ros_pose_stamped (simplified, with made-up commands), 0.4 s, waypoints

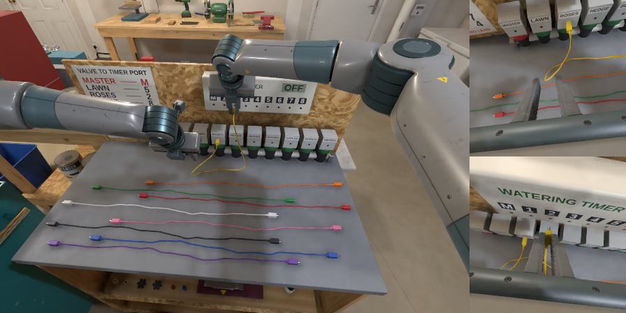R 784 54 266, 50 0 -87, -1 -100 0, 13. L 639 197 170, 50 0 -87, -1 -100 0, 30. Base. Head 4 44. Camera 139 8 670, 71 5 -70, 7 -100 0
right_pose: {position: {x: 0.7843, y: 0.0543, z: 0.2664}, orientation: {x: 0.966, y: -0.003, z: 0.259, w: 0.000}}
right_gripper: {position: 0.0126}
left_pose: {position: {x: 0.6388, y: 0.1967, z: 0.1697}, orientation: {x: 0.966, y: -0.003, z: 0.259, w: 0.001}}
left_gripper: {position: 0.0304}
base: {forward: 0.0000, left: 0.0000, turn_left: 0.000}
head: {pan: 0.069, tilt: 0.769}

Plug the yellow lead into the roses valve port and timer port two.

right_pose: {position: {x: 0.8033, y: 0.0545, z: 0.2669}, orientation: {x: 0.966, y: -0.003, z: 0.259, w: 0.000}}
right_gripper: {position: 0.0001}
left_pose: {position: {x: 0.6388, y: 0.1966, z: 0.1696}, orientation: {x: 0.966, y: -0.003, z: 0.259, w: 0.000}}
base: {forward: -0.0001, left: 0.0000, turn_left: 0.000}
head: {pan: 0.068, tilt: 0.769}
